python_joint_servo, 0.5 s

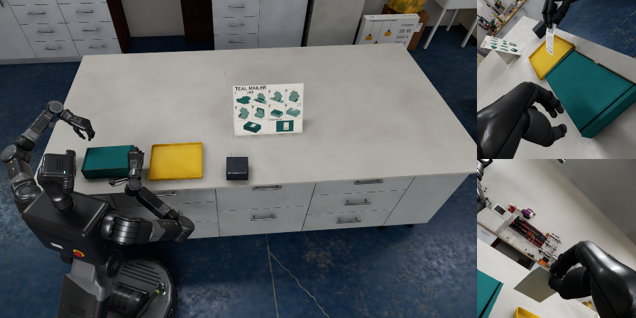R joints 37 24 -59 125 146 55 -116, 486 23 184, 81 31 -50, 46 19 87, 0, tips 15 41 124, 23 52 125, 6 52 125, -10 43 56, -22 42 51. L joints 79 56 -59 69 109 -89 -63, 522 354 161, 0 0 -100, -22 97 1, 18, tips 15 -30 125, 24 -63 125, 6 -63 125, -10 -40 66, -22 -39 59. Torso joints 275. Base. Camera -432 -817 1466, 62 19 -76, 30 -95 0
right.servo_j([0.646, 0.417, -1.038, 2.183, 2.540, 0.969, -2.031])
right.gripper.move(0.000)
right.move_thumb(0.015, 0.041, 0.124)
right.move_index(0.023, 0.052, 0.125)
right.move_middle(0.006, 0.052, 0.125)
right.move_ring(-0.010, 0.043, 0.056)
right.move_little(-0.022, 0.042, 0.051)
left.servo_j([1.378, 0.976, -1.026, 1.210, 1.901, -1.562, -1.105])
left.gripper.move(0.018)
left.move_thumb(0.015, -0.030, 0.125)
left.move_index(0.024, -0.063, 0.125)
left.move_middle(0.006, -0.063, 0.125)
left.move_ring(-0.010, -0.040, 0.066)
left.move_little(-0.022, -0.039, 0.059)
torso.move(0.275)
base.move(0.000, 0.000, 0.000)

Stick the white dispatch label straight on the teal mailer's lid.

right.servo_j([0.700, 0.033, -1.173, 1.909, 2.392, 1.062, -2.055])
right.move_thumb(0.016, 0.051, 0.120)
right.move_index(0.021, 0.045, 0.122)
right.move_middle(0.006, 0.047, 0.123)
right.move_little(-0.021, 0.041, 0.051)
left.servo_j([1.379, 0.976, -1.026, 1.213, 1.901, -1.562, -1.102])
left.gripper.move(0.017)
left.move_thumb(0.015, -0.031, 0.124)
left.move_little(-0.021, -0.040, 0.059)
